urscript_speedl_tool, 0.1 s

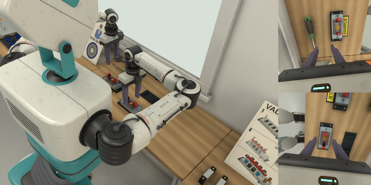R 5 779 828, 0 100 0, 72 0 69, 66. L -111 750 1110, 0 100 0, -67 0 -74, 52. Base. Camera 844, 4 66 75, 100 -6 0

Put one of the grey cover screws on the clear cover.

speedl(in_tool([-0.064, 0.087, -0.088, -0.02, 0.01, 0.00]), a=5) # right
rq_move(204) # right
speedl(in_tool([0.000, 0.000, 0.000, 0.00, 0.00, 0.00]), a=5) # left
rq_move(151) # left
set_base([0.000, 0.000, 0.00])
